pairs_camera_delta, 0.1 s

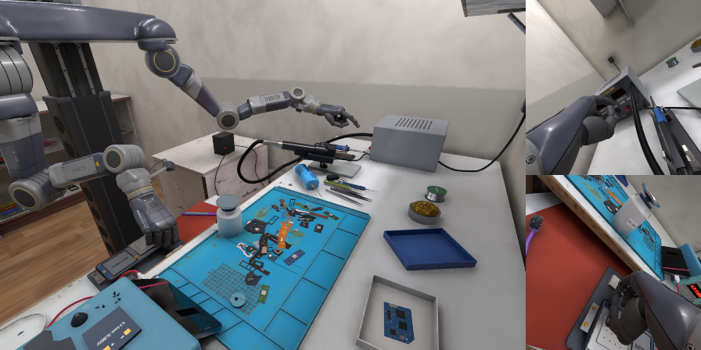R -251 179 638, -10 91 40, 81 31 -51, 0, tips 17 38 103, 21 49 103, 7 44 68, -10 40 60, -21 39 54. L 324 -177 1015, 49 85 20, -77 31 56, 0, tips 33 -78 94, 29 -110 121, 5 -41 64, -9 -37 58, -22 -37 54. Base. Camera 1149, -4 -89 -45

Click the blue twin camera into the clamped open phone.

R: position x=-2 y=+8 z=+8 rotation rx=+0.1 ry=-1.0 rz=+1.5 thumb thumb_x=+1 thumb_y=+6 thumb_z=+0 index index_x=+0 index_y=-3 index_z=+1 middle middle_x=+0 middle_y=+0 middle_z=-1 ring ring_x=+0 ring_y=+0 ring_z=-1 little little_x=+0 little_y=+0 little_z=-1 | L: position x=+1 y=+1 z=-1 rotation rx=+0.1 ry=+0.0 rz=+0.1 thumb thumb_x=+0 thumb_y=+0 thumb_z=+0 index index_x=+0 index_y=+0 index_z=+0 middle middle_x=+0 middle_y=+0 middle_z=+0 ring ring_x=+0 ring_y=+0 ring_z=+0 little little_x=+0 little_y=+0 little_z=+0 | base forward=+0 left=+0 turn_left=+0.0
